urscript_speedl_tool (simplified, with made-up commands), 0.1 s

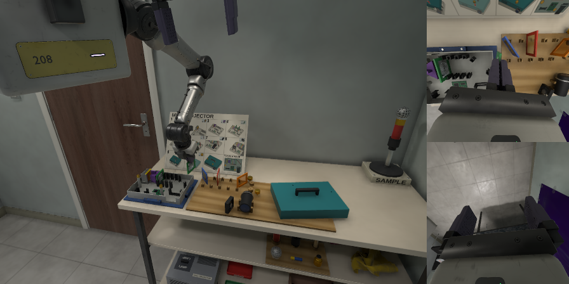R -21 -11 411, 13 99 8, 97 -11 -24, 94. L -119 493 922, 20 90 40, 90 -1 -43, 2. Base. Camera 640, -2 41 91, 100 4 0

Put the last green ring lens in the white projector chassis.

right: speedl(in_tool([0.000, 0.000, 0.000, 0.00, 0.00, 0.00]), a=5)
right: rq_move(0)
left: speedl(in_tool([-0.065, -0.213, -0.011, 0.21, 0.01, -0.38]), a=5)
left: rq_move(254)
set_base([0.000, 0.000, 0.00])
